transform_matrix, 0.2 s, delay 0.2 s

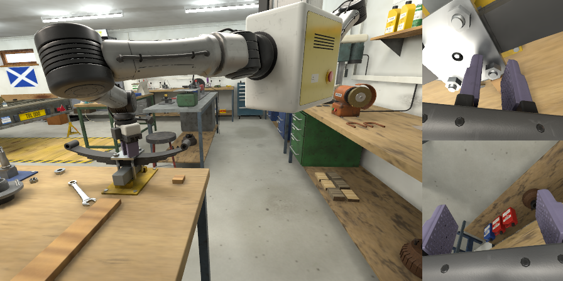R 275 -415 336, 0 0 -100, 0 -100 0, 94. L 355 438 131, 0 0 -100, -100 -4 0, 25. Base. Camera -347 710 383, 70 -65 -30, -69 -72 -4
right matrix: 1.000 0.000 0.000 0.275 0.000 -1.000 0.000 -0.415 0.000 0.000 -1.000 0.336; gripper: 0.094
left matrix: 0.044 -0.999 0.003 0.355 -0.999 -0.044 0.004 0.438 -0.004 -0.003 -1.000 0.131; gripper: 0.025
base: 0.000 0.000 0.000

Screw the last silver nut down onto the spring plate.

right matrix: 1.000 -0.001 0.000 0.275 -0.001 -1.000 0.000 -0.415 0.000 0.000 -1.000 0.336
left matrix: 0.814 -0.581 -0.003 0.354 -0.581 -0.814 0.004 0.438 -0.005 -0.002 -1.000 0.131
